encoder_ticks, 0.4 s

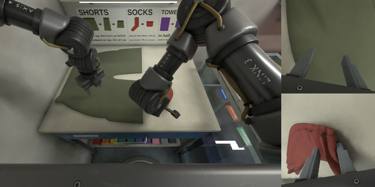R joints 106 -14 -129 126 -76 -22 161, 435 -96 174, 48 -20 -85, -79 32 -52, 32. L joints 117 21 -127 120 -65 3 -123, 479 226 245, 12 17 -98, 81 -59 0, 56. Torso joints 677. Base. Head 0 54. Camera 123 0 701, 58 0 -81, 0 -100 0
3252,1890,584,3481,1178,1796,3885,32,3382,2284,603,3417,1306,2083,650,56,677,0,0,2048,2048,2668

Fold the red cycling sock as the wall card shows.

3276,1920,620,3500,1195,1829,3860,32,3382,2284,603,3417,1306,2083,651,56,677,0,0,2048,2049,2668
